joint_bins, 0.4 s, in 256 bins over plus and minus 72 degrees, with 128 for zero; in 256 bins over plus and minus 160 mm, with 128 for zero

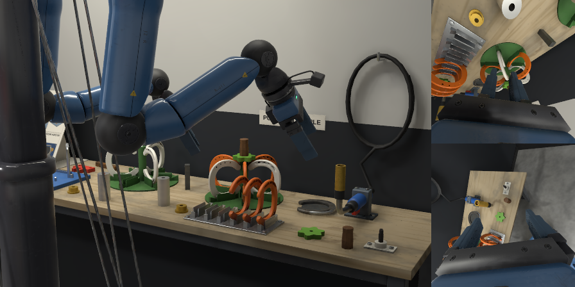R joints 14 -17 137 0 -85 -143, 418 -301 271, 55 -14 -83, -68 -66 -34, 94. L joints -9 -15 118 -1 -72 -31, 452 162 175, 52 -6 -85, 56 78 28, 28. Torso joints 845. Base. Camera -567 -1189 544, 62 76 -21, 77 -63 -1

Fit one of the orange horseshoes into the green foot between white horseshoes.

128 128 128 128 128 128 255 98 134 121 119 130 196 76 128 128 128 128
